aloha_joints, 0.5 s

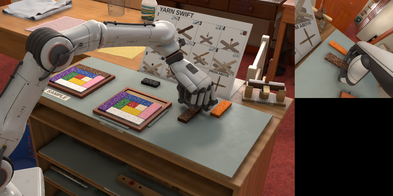R joints -26 33 70 -65 84 65, 748 187 878, 2 -3 -100, 62 -78 4, 15, tips 24 39 155, 25 90 157, 9 62 96, -14 58 86, -30 58 77. Torso joints 332. Base. Camera 287 -770 1563, 24 82 -52, 96 -27 1
[-0.449, 0.580, 1.227, -1.131, 1.473, 1.129, 0.11, 0.024, 0.039, 0.155, 0.025, 0.090, 0.157, 0.009, 0.062, 0.096, -0.014, 0.058, 0.086, -0.030, 0.058, 0.077, 0.332, 0.000, 0.000, 0.000]

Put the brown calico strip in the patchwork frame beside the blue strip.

[-0.467, 0.375, 1.426, -1.009, 1.236, 0.950, 0.00, 0.025, 0.047, 0.152, 0.026, 0.082, 0.154, 0.009, 0.064, 0.089, -0.014, 0.060, 0.081, -0.030, 0.059, 0.073, 0.332, 0.000, 0.000, 0.000]
